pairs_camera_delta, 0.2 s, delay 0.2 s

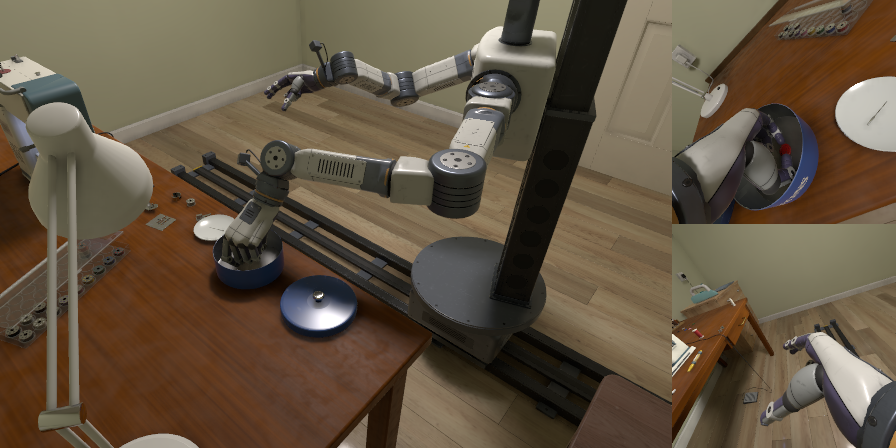R -175 -366 1391, -72 69 3, -48 -53 70, 96, tips 15 -12 123, 24 105 124, 6 106 125, -10 40 66, -21 39 60. L -180 76 962, 0 80 61, 66 -46 60, 8, tips 18 -30 107, 18 -62 108, 6 -45 65, -10 -41 58, -22 -42 52. Base. Camera 646, 0 -80 -61

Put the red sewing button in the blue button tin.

R: thumb thumb_x=+0 thumb_y=+0 thumb_z=+0 index index_x=-1 index_y=+0 index_z=+0 ring ring_x=+0 ring_y=+0 ring_z=+0 little little_x=+1 little_y=+0 little_z=+0 | L: position x=+0 y=+0 z=+1 grip=-3 thumb thumb_x=+0 thumb_y=-1 thumb_z=+0 index index_x=+0 index_y=+2 index_z=+0 middle middle_x=+0 middle_y=+0 middle_z=+0 ring ring_x=+0 ring_y=+0 ring_z=+0 little little_x=+0 little_y=+0 little_z=+0 | base forward=+0 left=+0 turn_left=+0.0
